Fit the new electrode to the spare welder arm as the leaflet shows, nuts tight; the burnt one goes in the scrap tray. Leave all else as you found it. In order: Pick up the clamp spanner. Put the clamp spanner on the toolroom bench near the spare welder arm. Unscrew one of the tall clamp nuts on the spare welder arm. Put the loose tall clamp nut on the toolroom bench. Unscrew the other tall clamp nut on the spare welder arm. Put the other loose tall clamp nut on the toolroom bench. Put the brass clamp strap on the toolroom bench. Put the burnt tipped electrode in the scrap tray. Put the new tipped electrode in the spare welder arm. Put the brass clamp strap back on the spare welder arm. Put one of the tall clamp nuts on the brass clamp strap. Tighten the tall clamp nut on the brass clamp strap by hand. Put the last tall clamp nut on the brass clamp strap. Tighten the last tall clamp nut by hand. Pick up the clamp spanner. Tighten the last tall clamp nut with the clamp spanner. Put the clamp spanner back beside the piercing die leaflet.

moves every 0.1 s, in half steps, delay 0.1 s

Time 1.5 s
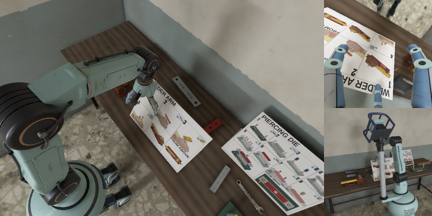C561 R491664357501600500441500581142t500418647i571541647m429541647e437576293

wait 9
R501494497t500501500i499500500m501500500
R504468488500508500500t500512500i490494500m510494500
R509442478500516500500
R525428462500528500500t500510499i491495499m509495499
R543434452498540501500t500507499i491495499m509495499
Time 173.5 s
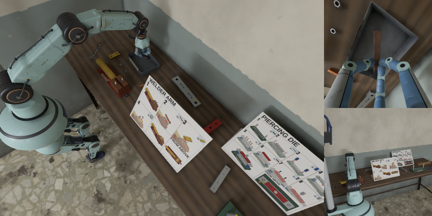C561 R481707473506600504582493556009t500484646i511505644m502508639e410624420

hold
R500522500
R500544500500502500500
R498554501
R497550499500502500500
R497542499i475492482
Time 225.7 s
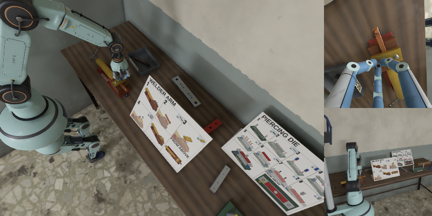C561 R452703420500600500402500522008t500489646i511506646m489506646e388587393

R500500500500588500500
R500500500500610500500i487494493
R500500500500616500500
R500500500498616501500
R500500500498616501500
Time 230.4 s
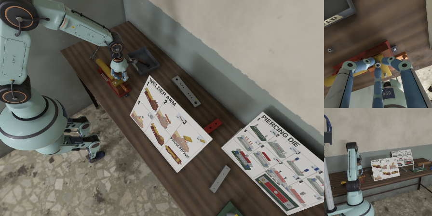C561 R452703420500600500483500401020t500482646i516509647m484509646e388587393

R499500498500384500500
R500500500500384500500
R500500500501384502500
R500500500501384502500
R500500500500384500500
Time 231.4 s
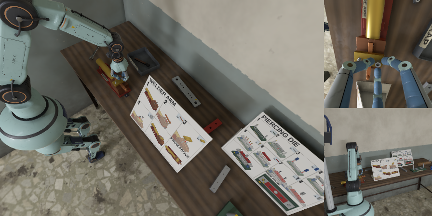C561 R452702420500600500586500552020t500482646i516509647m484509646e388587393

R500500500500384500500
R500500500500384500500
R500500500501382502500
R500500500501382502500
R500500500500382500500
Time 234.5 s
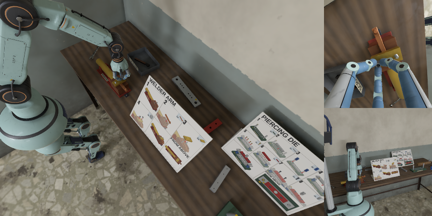C561 R452703420500600500403500526009t500488646i511506646m489506646e388587393

R500500500500614500500t500507497i490495495m509494495
R500500500498618501500t500508496i489494494m510494494
R500500500498618501500t500509496i488494493m511493494
R500500500497618499500m511493493
R500498500499616498500
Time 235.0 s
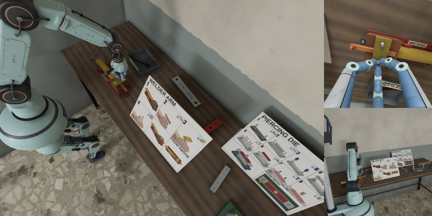C561 R452703420500600500473500596008t500488646i511506646m490506646e389587393

R500498500500614500500
R500500500500616500500
R500500500500618500500
R500498500500616500500
R502500499500616500500
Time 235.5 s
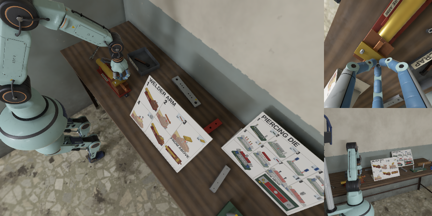C561 R452703420500600500573500569008t500488646i511506646m489506646e388587393

R502500499498618501500
R500498500498616501500
R500500500499616498500
R500500500499616498500t500509495m510493494
R500498500500618500500
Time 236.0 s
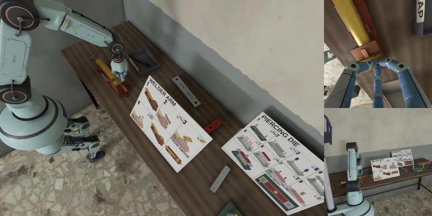C561 R452703420500600500595500468008t500488646i511505646m489505646e389587393

R502500499500616500500
R502500499498616501500
R500498500498614501500
R500500500499616498500
R500500500499616498500
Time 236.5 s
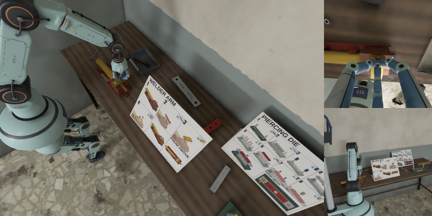C561 R452703420499600500504500400008t500488646i510506646m489505646e389587393

R500498500498616501500
R500498500498594501500
R500498500500550500500
R500498500500514500500
Rt500506497i493496497m507495496
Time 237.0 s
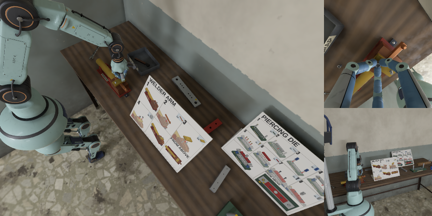C561 R452703420500600500434500425008t500488646i510506646m489505646e389587393

hold
Rt500503498i496498498m504497498
Rt500501500i499500500m501500500
Rt500498500i501501500m499501500
R500500500t500496500i503502500m497502500
Ri503502499
hold
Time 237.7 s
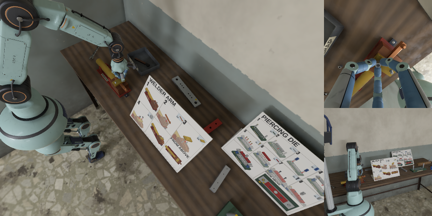C561 R452703420500600500434500425014t500485646i513507647m487507647e389587393

Ri502501500m498501500
Rt500499500i502501500m499501500
R500500500500478500500m499501500
R500500500500432500500t500499500
R500500500502398499500
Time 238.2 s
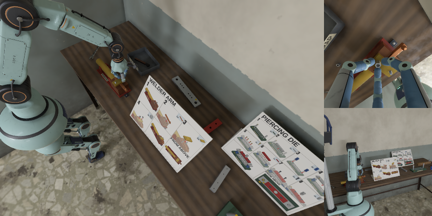C561 R452703420500600500444500417019t500483646i515509646m485508647e389587393

R500500500502386499500m500501500
R500500500500382500500
R500500500500382500500
R500500500501384502500
R500500500501384502500
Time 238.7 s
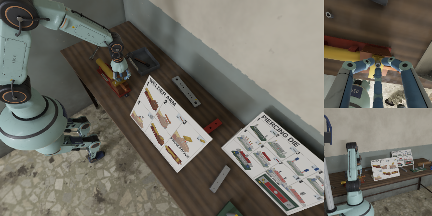C561 R452703420500600500556500417020t500482646i516509646m485509647e389587393

R500500500502384499500
R500500500502384499500
R500500500500384500500
R500500500501382502500
R500500500501384502500
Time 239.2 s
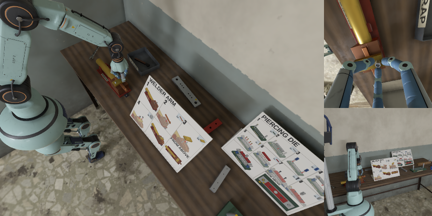C561 R452703420500600500599500511020t500482646i516509646m485509647e388587393

R502500499500384500500
R500500500500384500500
R500500500500384500500
R500500500500384500500
R500500500501382502500
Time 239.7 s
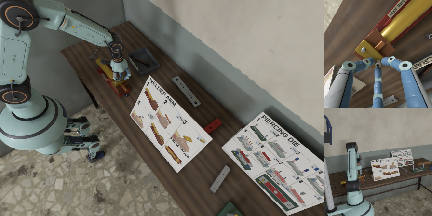C561 R452703420500600499547500589020t500482646i516509646m485509647e388587393

R500500500501384502500
R500500500502384499500
R500500500502384499500
R500500500500382500500
R500500500500382500500
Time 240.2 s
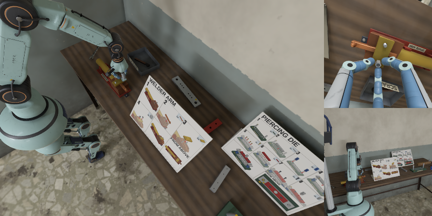C561 R452703420500600500434500575020t500482646i516509646m485509647e388587393

R500500500500384500500
R500500500500408500500
R500500500500452500500
R500500500500486500500
hold
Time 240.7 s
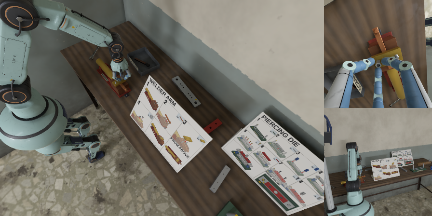C561 R452703420500600500402500519020t500482646i516509646m485509647e388587393

hold
Rt500504501i497498501m504497500
hold
Rt500504500i496498500m504497500
Rt500506500i495497500m505497500
Rt500506500i495497500m505497500
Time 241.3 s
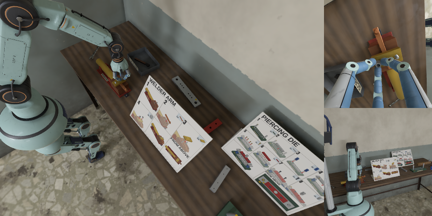C561 R452703420500600500402500520011t500487647i512507647m488507647e388587393

Rt500501499i498499499m502499499
Rt500504497i494496496m507496496
Rt500507495i489494493m511494493
Rt500510495i487493492m514492492
Rm513493492
R500500500500522500500
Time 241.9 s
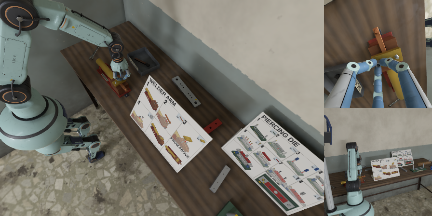C561 R452703420500600500402500520008t500488646i511506647m489506647e388587393

R500500500500568500500
R500500500500602500500
R500498500500614500500
R500498500500618500500
R500500500498616501500
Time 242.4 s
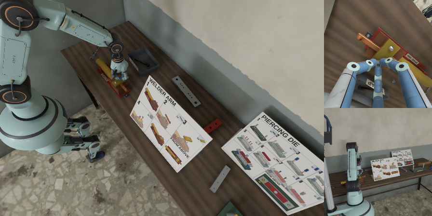C561 R452703420500600500434500575008t500488646i511506646m490506647e388587393

R500500500498616501500
R500500500500616500500
R500498500499616498500
R500498500498616501500
R501500502500616500500
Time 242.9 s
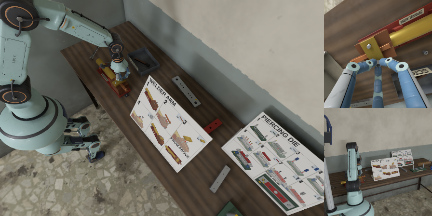C561 R452703420500600500546500589008t500488646i511506646m490506646e389588393

R501500502500618500500
R500498500500616500500
R500500500500616500500
R501500502497618499500i487495493m511492493
R501498502497616499500
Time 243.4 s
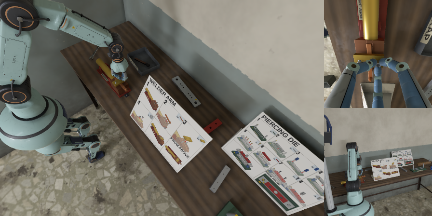C561 R452703420500600500599500511008t500488646i511506646m490506646e389588393

R502500499500618500500
R502500499500618500500
R502498499499616498500
R500500500499616498500
R500500500500616500500
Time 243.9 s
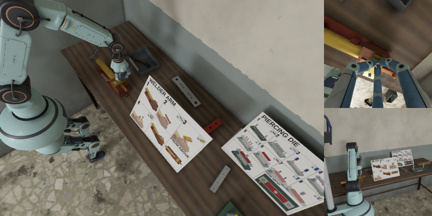C561 R452703420500600500555500417008t500488647i510506646m489505647e389588393

R502500499500616500500i489494494m513494493
R500500500498616501500
R500498500498618501500
R500500500499596498500
R500500500499548498500
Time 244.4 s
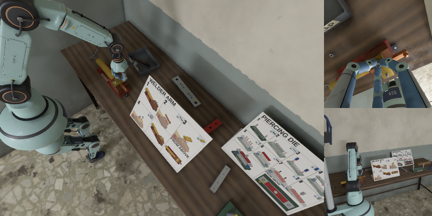C561 R452703420500600500444500417008t500488646i510506646m489506647e389587393

R500498500500514500500
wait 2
Rt500505497i494496496m507496496
Rt500501500i499500500m501500500
Rt500498500i502501500m498501500
Rt500496500i503502500m497502500
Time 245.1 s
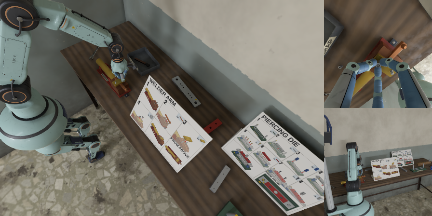C561 R452703420500600500434500425011t500487647i512507647m488507647e389587393

Rt500494499i504502499m495503499
Rt500495500
Ri502501500m498501500
hold
R500502500500478500500
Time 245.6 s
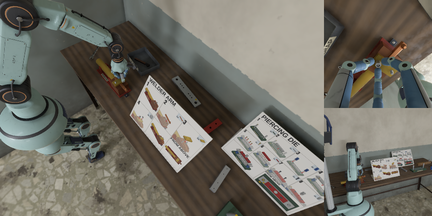C561 R452703420500600500434500425020t500482646i515509646m484509647e388587393

R500500500500432500500
R500500500500398500500
R500500500500386500500
R500500500500384500500
R500500500501382502500
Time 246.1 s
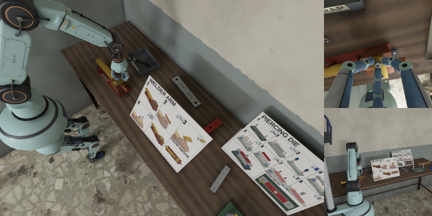C561 R452703420500600500504500400020t500481647i516509646m484509647e389587393

R500500500501384502500
R502500499503382501500
R500500500502384499500
R499500498500384500500
R500500500500384500500
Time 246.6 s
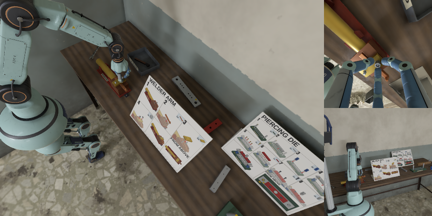C561 R452703420500600500595500467020t500481647i516509646m484509647e389588393

R500500500501382502500
R500500500501384502500
R500500500502382499500
R500500500502384499500
R500500500500386500500
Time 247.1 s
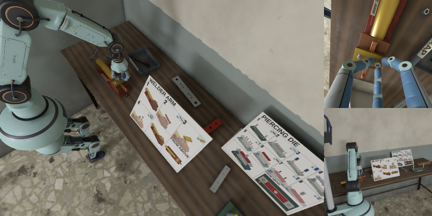C561 R452703420500600500579500561020t500481647i516509646m484509647e389587393

R500500500500386500500
R500500500500384500500
R500500500500384500500
R500500500500384500500
R500500500500384500500
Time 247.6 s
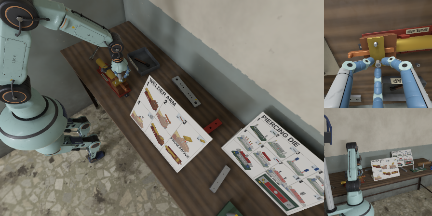C561 R452703420500600500483500599020t500481647i516509646m484509647e388587393

R500500500500384500500
R500500500500382500500
R500500500501382502500
R500500500501406502500
R500500500500452500500
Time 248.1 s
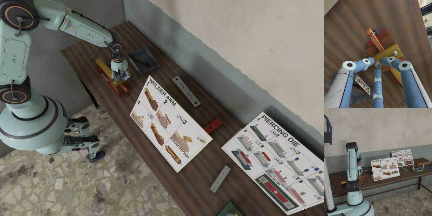C561 R452703420500600500405500532020t500481647i516509646m484509647e389588393

hold
hold
R500500500500500500500t500505500i496498500m504498500
hold
Rt500505500i496498500m505497500
Rt500505500i496497500m505497500
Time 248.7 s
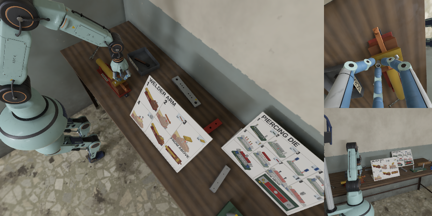C561 R452703420500600500402500520013t500486647i513508647m487507647e389588393

Rt500505500i496497500m505497500
Rt500502499i498498499m503498498
Rt500507496i490495494m510494493
Rt500512492i484491489m517490488
R500500500500504500500t500515491i481489487m519489487
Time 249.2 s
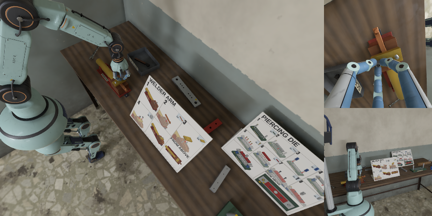C561 R452703420500600500402500520008t500488647i511506647m489506647e389587393

R500500500500538500500t500514492i482490488
R500498500500580500500t500509495i487493492m514492492
R500498500500600500500t500510495
R500498500499604498500t500511494i485492490m516491490
R500498500499602498500t500513493i483491489m517490489
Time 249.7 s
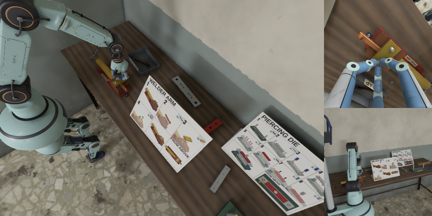C561 R452703420500600500429500571008t500489646i511506646m490506646e389588393

R500498500500604500500t500514493i482490488m518489488
R500498500500604500500
R500498500498602501500
R500498500500604500500
R500498500500604500500
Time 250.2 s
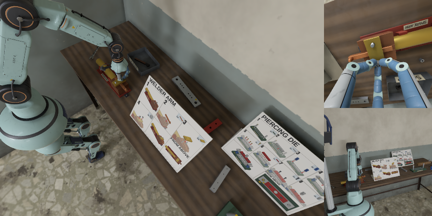C561 R452703420500600500518500598007t500489646i511506646m490506646e389587393

R500498500500602500500
R500498500500604500500
R500498500500604500500
R500498500498602501500
R500498500498604501500
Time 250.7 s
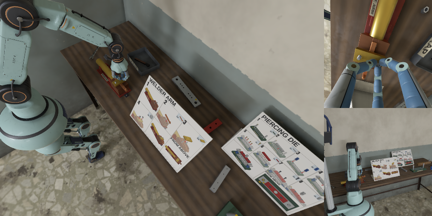C561 R452703420500600500595500532007t500489646i511506646m490506646e389588393

R500498500500604500500
R502498499499602498500
R502498499499604498500
R501498502500604500500t500514492i482492489
R500498500500604500500
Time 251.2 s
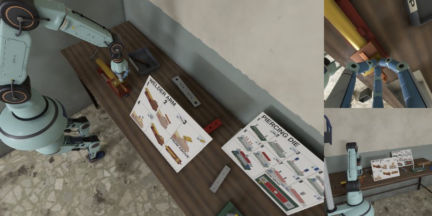C561 R452703420500600500580500440007t500488646i510506646m490505646e389588393

R502498499500604500500
R502498499499602498500
R502498499497604499500
R500498500498604501500
R500498500500604500500
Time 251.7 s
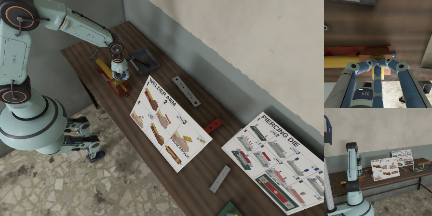C561 R452704420500600500496500400007t500489646i510506646m490505646e389588393

R502498499500604500500
R502498499499602498500
R500498500497598499500
R500498500500564500500
R500498500500526500500
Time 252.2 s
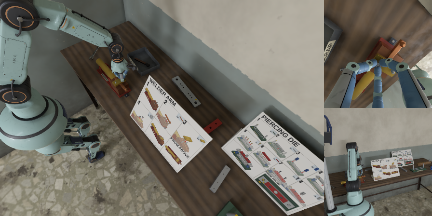C561 R452704420500600500424500435007t500489646i510506646m490506646e389588393

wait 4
R500496500
hold
hold
Rt500508496i490494494m511494494
Rt500501500i499499500m501499500
Rt500498500i502501500m498501500
Rt500496500i503502500m497502500
Rt500492499i506504499m493504499
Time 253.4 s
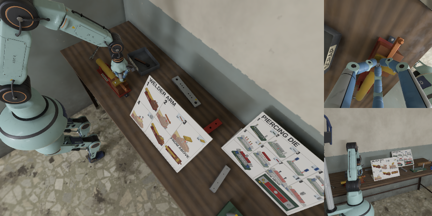C561 R452703420500600500421500439011t500487646i512507647m488507647e388587393

Rt500492500i507504500m493504499
Rt500495500i505502500m495503500
hold
R499488503500494500500
R497464509500484500500
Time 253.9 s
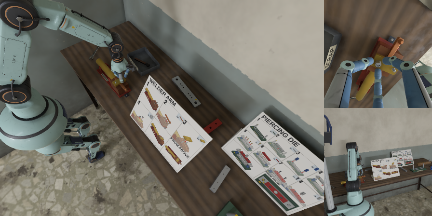C561 R452703420500600500421500439026t500479646i518510646m481511646e388587393

R494456525500460500500
R491474547500426500500
R487492563501402502500
R485500568501394502500
R485500568503392501500
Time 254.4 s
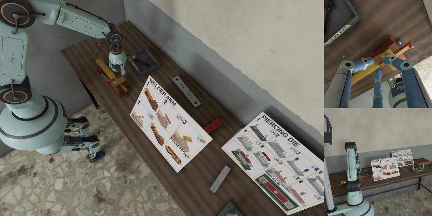C561 R450696431500600500470500404026t500479646i519510646m481511647e385587397

R484500566502394499500
R485500568500394500500
R485498568501394502500
R485500568503392501500
R486502566503392501500
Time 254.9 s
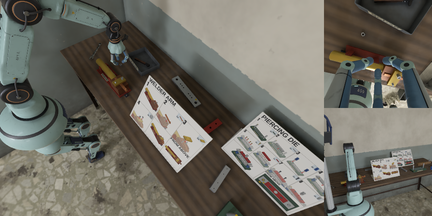C561 R445696450500600499564500424026t500479646i519510646m481511647e386590404

R486506559503394501500
R488516552502394499500
R491526541500392500500
R493538530501392502500
R494548521503394501500
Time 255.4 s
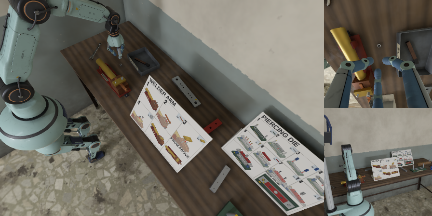C561 R442699463500600499600500504026t500479646i519510646m481511647e387594411

R497558511503394501500
R499562503500400500500
R500558500500410500500
R500540500502436499500
R499518498502470499500
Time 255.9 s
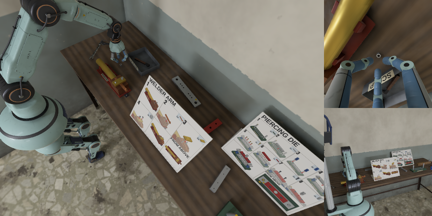C561 R442714466500600499556501583026t500479646i519510646m481511647e392601416

hold
R500500500500500500500
hold
hold
hold
